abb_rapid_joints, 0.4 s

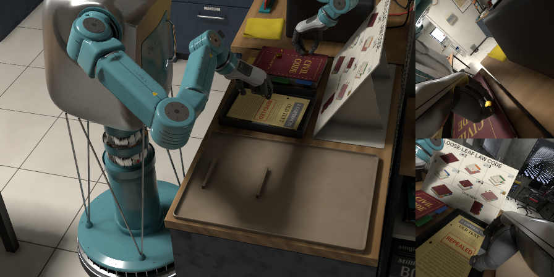R joints 76 31 -82 131 31 -89 104, 436 -21 103, 2 33 -94, 100 -6 0, 37, tips 15 11 124, 15 82 126, 6 43 74. L joints 90 29 -94 48 100 -113 -164, 516 324 45, 0 -1 -100, 100 -6 0, 10, tips 16 -35 124, 24 -60 125, 6 -59 125. Torso joints 255. Base. Camera 806 -1446 1143, -27 73 -63, 95 30 -5
T_ROB_R: MoveAbsJ [75.5,30.7,-82.0,130.6,31.1,-88.7,103.5], vmax, fine, tool0;
T_ROB_R: g_MoveTo 36.7;
T_ROB_R: Set_thumb [15.4,11.1,124.4];
T_ROB_R: Set_index [15.4,82.1,125.7];
T_ROB_R: Set_middle [6.4,43.5,74.1];
T_ROB_L: MoveAbsJ [89.7,29.4,-94.3,47.5,100.1,-112.8,-164.1], vmax, fine, tool0;
T_ROB_L: g_MoveTo 9.7;
T_ROB_L: Set_thumb [15.9,-34.7,123.5];
T_ROB_L: Set_index [23.5,-60.3,124.8];
T_ROB_L: Set_middle [5.6,-58.6,124.6];
Set_torso [255.4];
Set_base [0.0,0.0,0.0];

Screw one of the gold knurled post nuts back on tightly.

T_ROB_R: MoveAbsJ [75.5,30.7,-82.1,130.6,31.0,-88.6,103.5], vmax, fine, tool0;
T_ROB_R: g_MoveTo 36.5;
T_ROB_R: Set_thumb [15.9,11.0,124.4];
T_ROB_R: Set_index [15.5,82.6,125.9];
T_ROB_R: Set_middle [6.3,43.6,73.8];
T_ROB_L: MoveAbsJ [87.2,33.2,-87.6,44.2,108.4,-108.7,-140.8], vmax, fine, tool0;
T_ROB_L: g_MoveTo 13.3;
T_ROB_L: Set_thumb [15.8,-32.7,123.7];
T_ROB_L: Set_index [24.0,-62.6,124.9];
T_ROB_L: Set_middle [5.6,-61.2,124.9];
Set_base [-0.1,0.1,0.0];
